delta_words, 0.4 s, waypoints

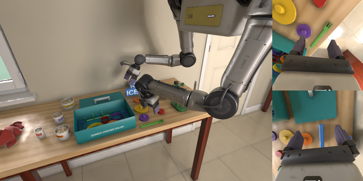R -76 432 990, -51 85 -16, -36 -3 93, 94. L 58 464 670, 18 96 21, 73 1 -68, 68. Base. Camera 568, -2 46 89, 100 5 0

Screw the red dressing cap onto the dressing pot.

R right 0 L right 51 down 38 away 64 tipnear 5 cw 41 tipleft 10
